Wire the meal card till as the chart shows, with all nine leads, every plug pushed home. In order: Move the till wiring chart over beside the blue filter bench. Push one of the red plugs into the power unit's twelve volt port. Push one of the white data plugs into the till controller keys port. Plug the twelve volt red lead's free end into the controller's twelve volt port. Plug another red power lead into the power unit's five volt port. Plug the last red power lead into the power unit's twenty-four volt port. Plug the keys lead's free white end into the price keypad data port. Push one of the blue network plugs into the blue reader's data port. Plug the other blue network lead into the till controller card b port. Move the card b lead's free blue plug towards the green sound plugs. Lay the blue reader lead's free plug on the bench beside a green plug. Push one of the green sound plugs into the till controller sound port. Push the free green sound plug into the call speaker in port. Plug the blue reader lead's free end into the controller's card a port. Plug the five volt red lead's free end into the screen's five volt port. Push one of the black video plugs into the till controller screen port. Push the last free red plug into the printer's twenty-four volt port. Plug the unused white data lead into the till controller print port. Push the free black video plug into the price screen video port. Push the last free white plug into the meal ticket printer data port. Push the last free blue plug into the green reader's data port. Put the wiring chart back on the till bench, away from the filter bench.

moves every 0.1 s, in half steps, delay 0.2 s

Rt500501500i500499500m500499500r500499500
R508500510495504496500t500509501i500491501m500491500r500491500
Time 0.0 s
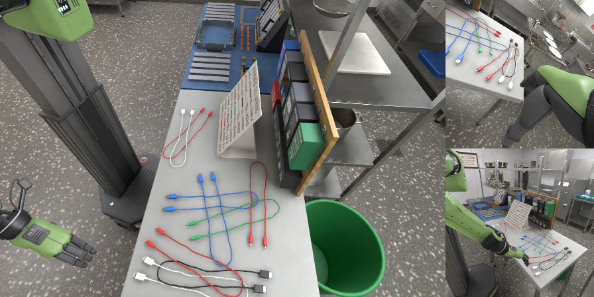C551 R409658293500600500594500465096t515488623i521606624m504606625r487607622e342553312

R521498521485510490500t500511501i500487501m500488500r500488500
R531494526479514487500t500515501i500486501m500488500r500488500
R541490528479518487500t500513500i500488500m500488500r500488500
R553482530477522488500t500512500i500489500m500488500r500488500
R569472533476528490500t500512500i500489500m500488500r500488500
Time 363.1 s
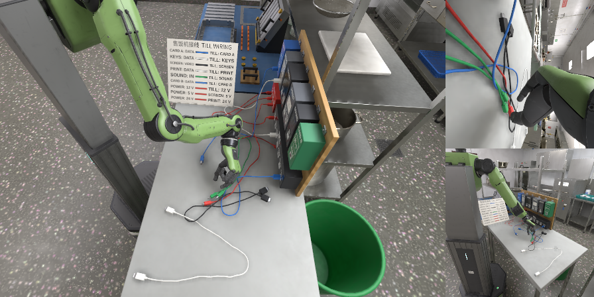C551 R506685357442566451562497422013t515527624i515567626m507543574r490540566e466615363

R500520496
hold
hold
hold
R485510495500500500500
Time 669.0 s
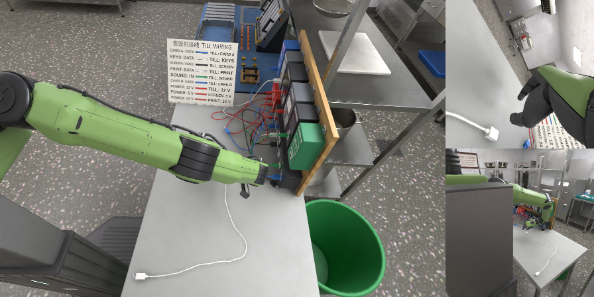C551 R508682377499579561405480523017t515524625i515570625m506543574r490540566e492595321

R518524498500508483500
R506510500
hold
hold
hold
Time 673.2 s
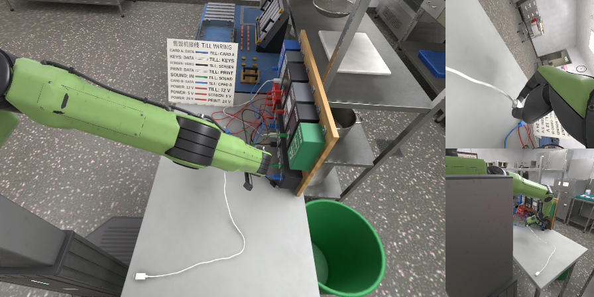C551 R513674379511582556406490532003t515535624i516563625m507545563r490542557e493581322

hold
R500498500
R503498499
R524500494501504492500
R554504488502506482500
R569504485501510475500
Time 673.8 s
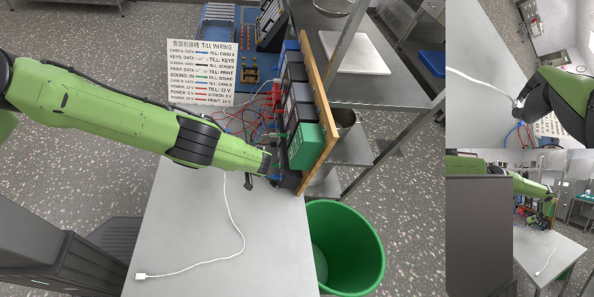C551 R514674379511582556406491532003t515535624i516563625m507545563r490542557e493582322

R571502488501512475500
R565502492500514477500
R562504495498518478500
R557504502496520482500
R551506506497522484500
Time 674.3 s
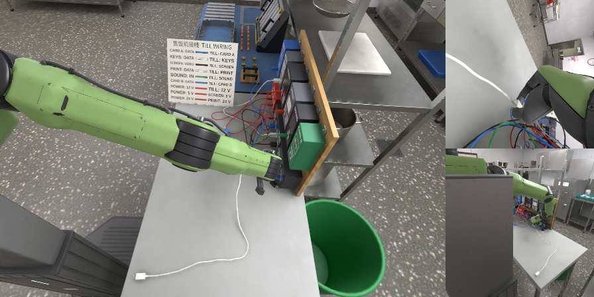C551 R533674376535577554410511542003t515535624i516563625m507545563r490542557e492584321

R543506512499524487500
R538506514497526490500
R532506516498528493500
R525508518500528494500
R521508518501526496500
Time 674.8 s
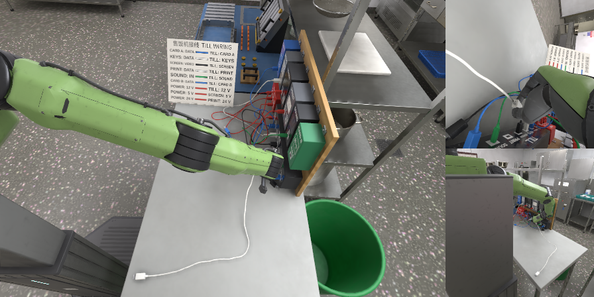C551 R545676377553573543422522559003t515535624i516563625m507545563r490542557e492585322

R516506519501526496500
R514506520503528499500
R509506521504528501500
R508506520504528501500
R508506520504526500500
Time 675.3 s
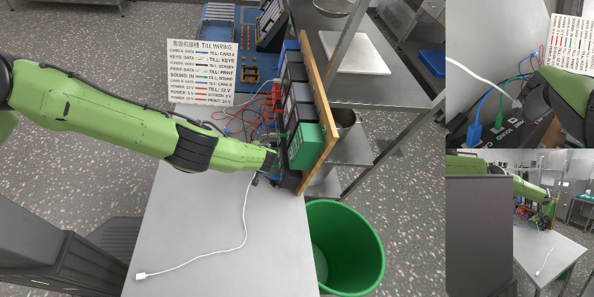C551 R552677381565571528441524577003t515535624i516563625m507545563r490542557e491587323

R506504519506526502500
R504504518508526503500
R502504518508526503500
R502502518508526503500
R502502518508526503500
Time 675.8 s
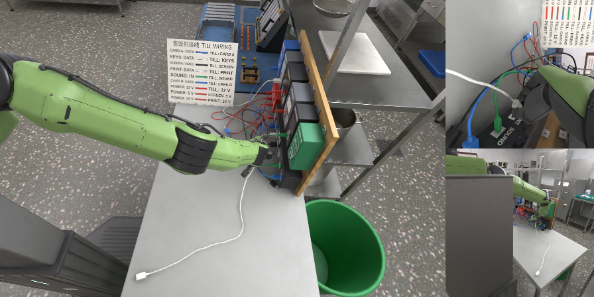C551 R554679386569571513464518592003t515535624i516563625m507545563r490542556e490591324

R500502517508526503500
R501502515508526503500
R499502515509526503500
R499500515509526503500
R499500515509524503500
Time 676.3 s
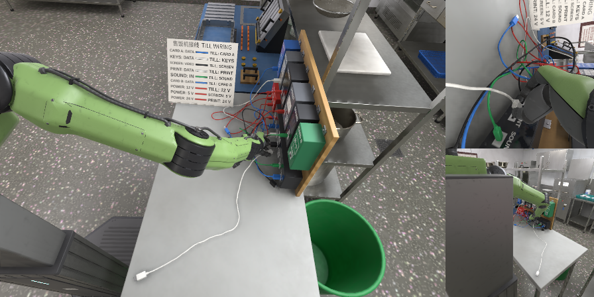C551 R554680390569572501488510599003t515535624i516563625m507545563r490542556e489594325

R499500515509524503500
R500500513509526503500
R500498513509526503500
R498498512509524503500
R497498508506516502500
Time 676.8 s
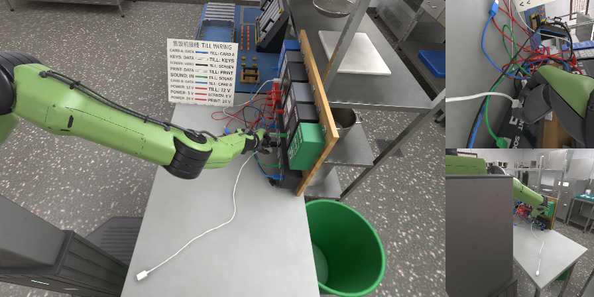C551 R554680394565575491512501599003t515535624i516562625m507545563r490542556e487598326

hold
hold
hold
hold
R500500500
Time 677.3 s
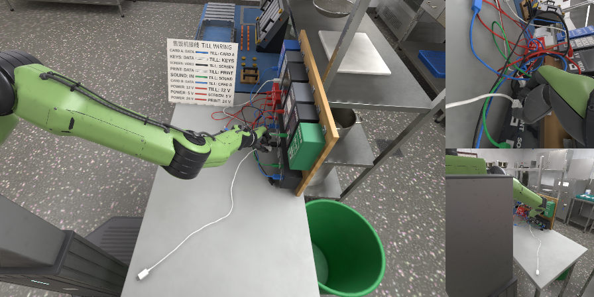C551 R554680395563577488521497598003t515535624i516562625m507545563r490542556e487599327

hold
R503506497500502500500
R510518489
R514524484498502499500
R516520487
R514512490
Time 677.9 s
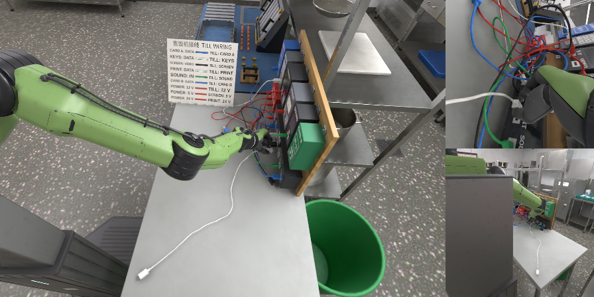C551 R556683393563576487522498597003t515535624i516562625m507545563r490542556e485603328

R511508493500500500500
R507504498
R507500498501500498500
R506500500
R506500500
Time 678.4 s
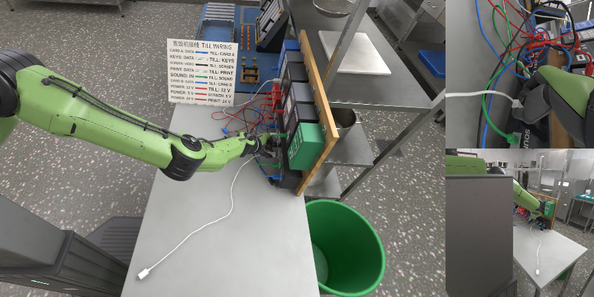C551 R559685391564576488522497597003t515535624i516562625m507545563r490542556e484605330

R506500500
Rt501514495i502486495r500501499
Rt500517494i502483494
Rt501519493i503480493
Rt501522492i504478492
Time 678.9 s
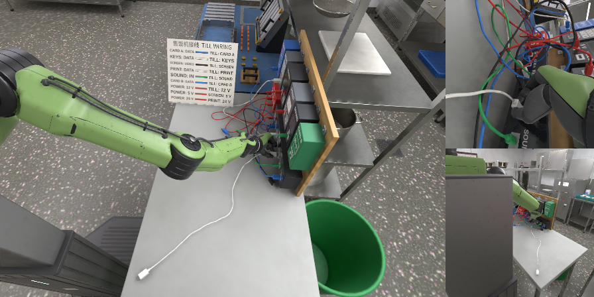C551 R560685392565575488522496597003t517535624i516562625m507545563r490543556e483606331

R503500497t502525489i505475489m500501499
R505500493i504474489
R507502492
R509502493t502525490
R509502493
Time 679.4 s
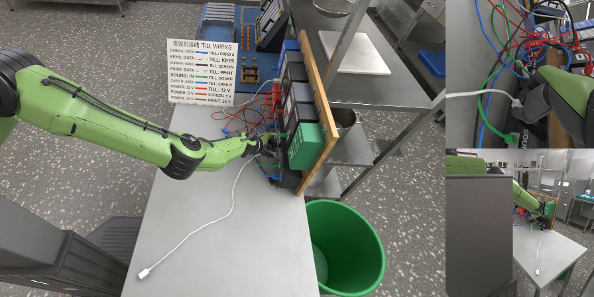C551 R560684392565575488522496598003t517536624i516562625m507545562r490543556e483606330

R511502493500502500500
R512502492
R510502491498502499500
hold
hold
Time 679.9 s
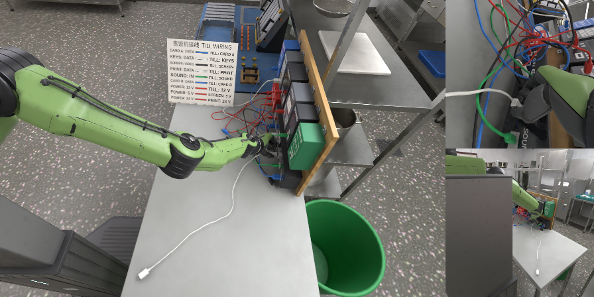C551 R561684391565576489522496597003t518536624i517562626m507546562r490543556e483606331

R512502490t501529487i504470486
R516502487t502532485i505467484
R516504485t502532484i505467483
R519504484t502532484
R521504482499502497500
R522504480
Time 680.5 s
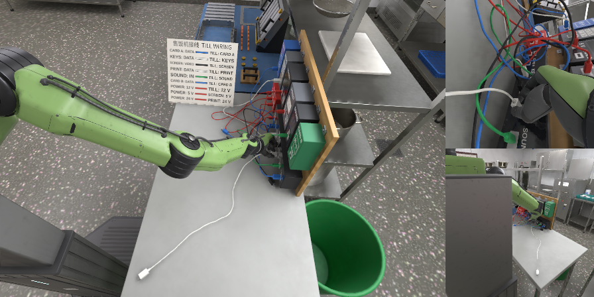C551 R561684391565575489521495598002t518537624i516562625m507546562r490543556e483606331

R522504480
hold
hold
R506504496
R498504506t500522490i503474489m500499503r500499502
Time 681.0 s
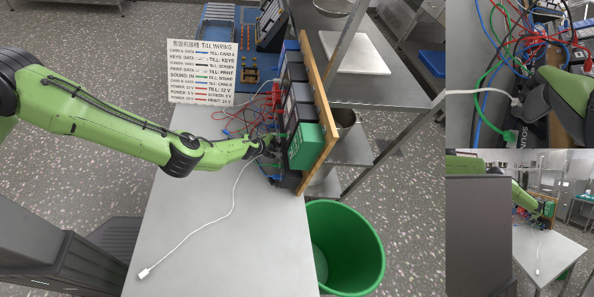C551 R562684391565575490521495598002t518537623i516563625m507546562r490543556e483606332

R495502507t499504498i501491497m500499504r500497506
R497502503500502500500t498491501i497504500m499499509r500499507
R497504503t498490501i494506500m499500507r500500507
Rt499490501i497506500m500500506r500499506
R497500501t500495500i498505500m500499504
